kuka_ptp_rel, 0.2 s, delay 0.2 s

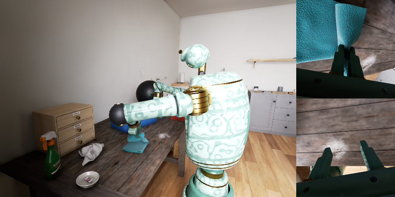R joints 63 57 -45 110 127 -128 84, 465 -295 172, 0 13 -99, 11 -99 -13, 54. L joints 90 31 -104 102 98 -48 90, 479 15 77, 7 -53 -84, 12 -83 54, 7. Torso joints 277. Base. Camera -23 922 539, 42 -89 -19, -91 -42 0

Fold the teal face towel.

L: PTP_REL {A1 -3.87, A2 2.56, A3 1.11, A4 -0.84, A5 0.66, A6 3.75, A7 -6.93}
L: GRIP(5.5)
